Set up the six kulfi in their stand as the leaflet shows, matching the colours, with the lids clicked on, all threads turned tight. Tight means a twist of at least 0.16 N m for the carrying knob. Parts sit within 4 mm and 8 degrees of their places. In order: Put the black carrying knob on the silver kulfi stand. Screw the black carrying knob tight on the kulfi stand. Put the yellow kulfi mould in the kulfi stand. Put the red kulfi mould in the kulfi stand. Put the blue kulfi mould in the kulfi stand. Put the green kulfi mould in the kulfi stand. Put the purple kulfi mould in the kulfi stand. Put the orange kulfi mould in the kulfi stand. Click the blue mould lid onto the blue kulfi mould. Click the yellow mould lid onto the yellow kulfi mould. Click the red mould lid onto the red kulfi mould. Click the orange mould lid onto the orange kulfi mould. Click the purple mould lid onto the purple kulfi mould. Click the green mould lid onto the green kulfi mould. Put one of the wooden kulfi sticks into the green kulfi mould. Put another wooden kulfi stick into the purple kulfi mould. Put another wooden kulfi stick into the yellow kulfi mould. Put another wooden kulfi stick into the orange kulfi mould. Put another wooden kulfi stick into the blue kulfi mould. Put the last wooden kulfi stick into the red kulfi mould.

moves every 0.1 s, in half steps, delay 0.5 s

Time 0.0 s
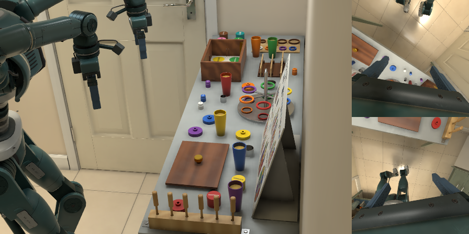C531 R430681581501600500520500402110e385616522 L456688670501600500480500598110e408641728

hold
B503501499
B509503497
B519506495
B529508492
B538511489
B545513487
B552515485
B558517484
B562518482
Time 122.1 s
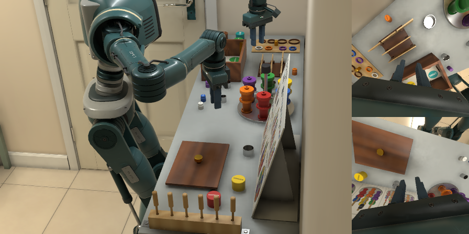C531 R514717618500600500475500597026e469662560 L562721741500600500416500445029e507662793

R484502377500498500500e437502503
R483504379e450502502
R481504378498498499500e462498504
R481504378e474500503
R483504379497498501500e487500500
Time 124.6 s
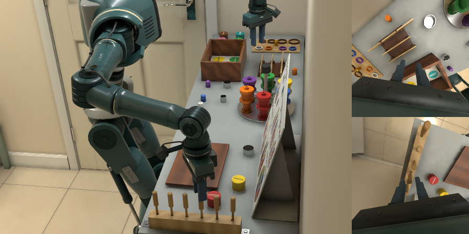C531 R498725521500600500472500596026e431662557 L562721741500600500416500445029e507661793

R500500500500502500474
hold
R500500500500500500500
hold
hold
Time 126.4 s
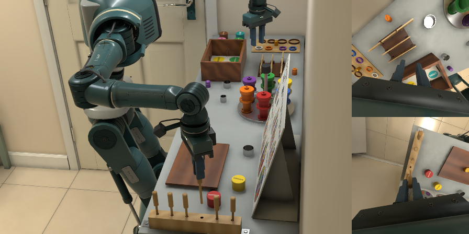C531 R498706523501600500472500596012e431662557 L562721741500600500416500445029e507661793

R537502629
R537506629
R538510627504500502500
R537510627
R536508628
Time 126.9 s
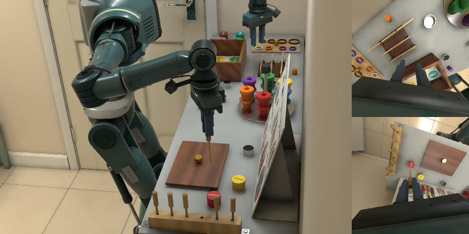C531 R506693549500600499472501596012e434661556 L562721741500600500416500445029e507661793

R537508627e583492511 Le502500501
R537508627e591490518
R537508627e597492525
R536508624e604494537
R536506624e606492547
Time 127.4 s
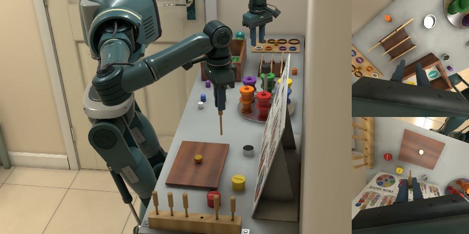C531 R516694582499600499472501596012e447660556 L562721741500600500416500445029e507661793

R536506624e603492554
R536506624e603494568
R536508622e597494576
R536508622e589492583
R538506623
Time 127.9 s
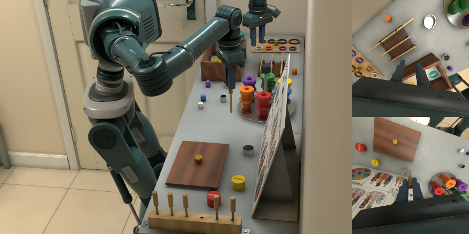C531 R526696615500600499472501596012e472658562 L562721741500600500416500445029e507662793

R543506623
R549508619
R558508615
R570506607
R578506596
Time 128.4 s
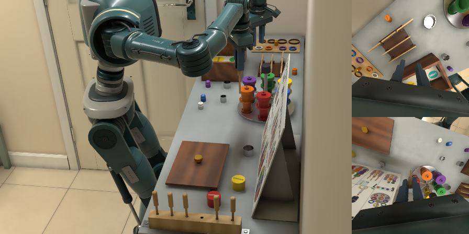C531 R536698648500600499472501596012e499656581 L562721741500600500416500445029e507662793

R574506571
R560504547
R536502522
hold
hold
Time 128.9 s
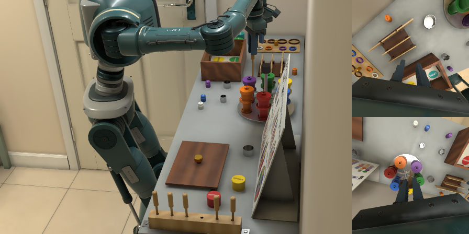C531 R551700679499600499472500596012e517655610 L562721741500600500416500445029e507662793

hold
hold
hold
R507502499
R513504500
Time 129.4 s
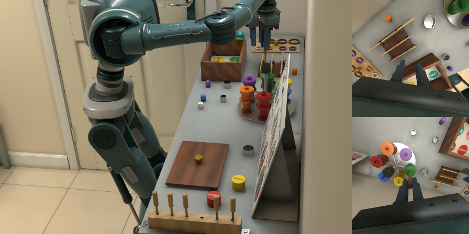C531 R562701688500600500472500596012e520655626 L562721741500600500416500445029e507662793

R511508501
R506512501
R503518499
R500526500
R500544500
R500558500
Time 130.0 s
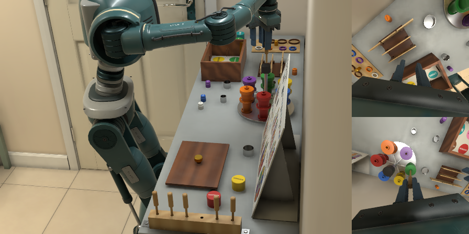C531 R563701688499600500472500596012e520655627 L562721741500600500416500445029e507662793

R500564500
R500558500
R498544499
R500526500
R500512500
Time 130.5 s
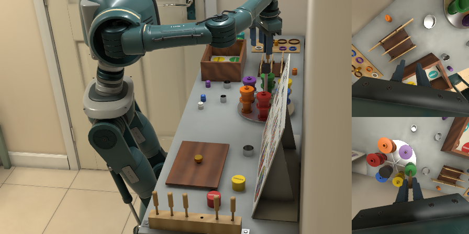C531 R564707688500600500472500596012e520659627 L562721741500600500416500445029e507662793

hold
hold
R500504500500500500515
hold
hold
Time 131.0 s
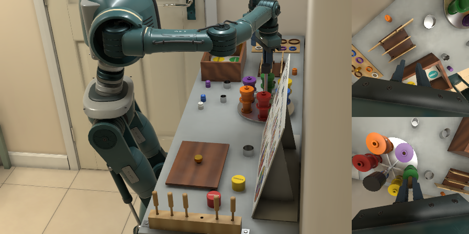C531 R564720688500600500472500596012e520665627 L562721741500600500416500445029e507662793

hold
hold
hold
R500462500
R496428498
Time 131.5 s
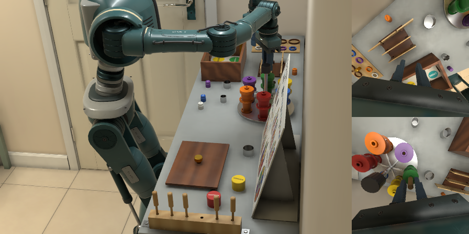C531 R564721688500600500472500596026e520666627 L562721741500600500416500445029e507662793

R477416487
R453432473
R430462451501500503500
R414492430
R415508410
R424512399
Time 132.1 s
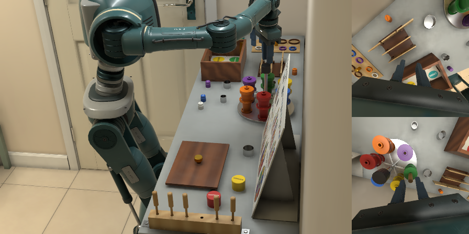C531 R563711688500600500472500596027e520662626 L562721741500600500416500445029e507662793

R435512391
R441512387
R445512384
R447512385e412504402
R449512384e403498411
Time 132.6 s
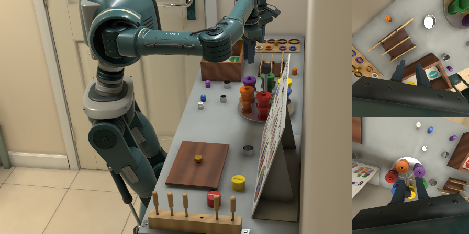C531 R544705671500600500472500596027e515658605 L562721741500600500416500445029e507662793

R451512385
R451512385
R451512385
R449512384500500500500
R451510385
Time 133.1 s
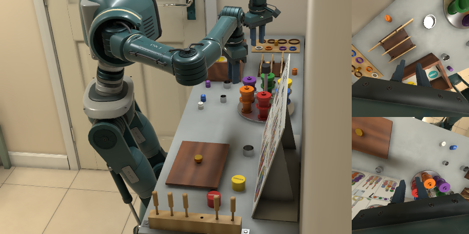C531 R529708641500600500472500596027e496661577 L562721741500600500416500445029e507662793

R453510386
R453510386
R453510386498500499500
R451510385
R453510386e408498511
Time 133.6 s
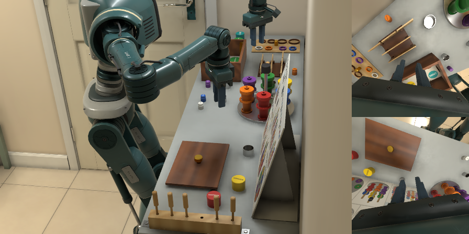C531 R516711610500600501472499596027e465662559 L562721741500600500416500445029e507662793

R453512386e424502514
R454512384e432500516
R452510383e443496517
R452510383e453498515
R451510385497500501500e465500512
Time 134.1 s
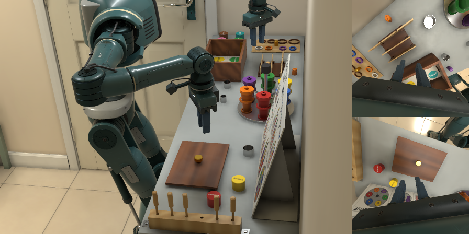C531 R502714580500600501472499596027e433660557 L562721741500600500416500445029e507662793

R453510386e478496509
R456510390e489500504
R462508408
R472504433
R486502464
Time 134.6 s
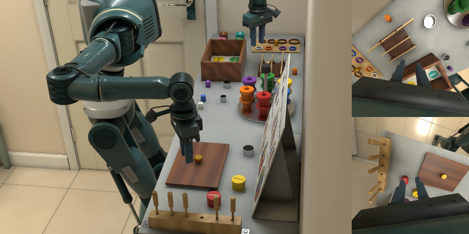C531 R489717549500600501472499596027e415660561 L562721741500600500416500445029e507662793

hold
R502500501498500499500
hold
R500500500
R500502500
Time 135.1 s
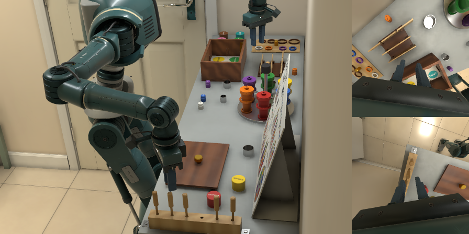C531 R478719526500600501472499596027e413660562 L562721741500600500416500445029e507662793

R498514499
R496528500
R497538501
R497540501
R500532500
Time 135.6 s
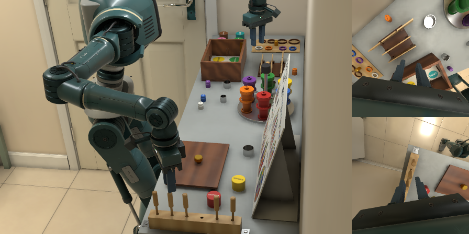C531 R479719525500600500472500596027e413660562 L562721741500600500416500445029e507662793

R500522500
hold
R499504502
hold
R500500500500500500473
